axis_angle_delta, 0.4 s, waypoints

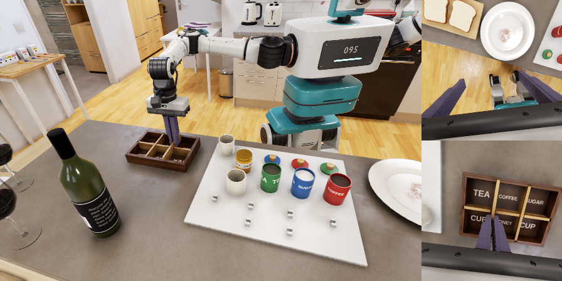R 212 -621 965, 1 1 -100, -42 -91 -1, 5. L 420 132 1205, 0 0 -100, 0 -100 0, 128. Base. Camera 866 -566 1445, -79 9 -60, 14 99 -5

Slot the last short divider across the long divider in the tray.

right position: 0.0 0.0 -1.5; rotation: -0.41 0.91 0.00 0.7; gripper: 0.0
left position: 0.0 0.0 0.0
base: 0.0 0.0 0.0
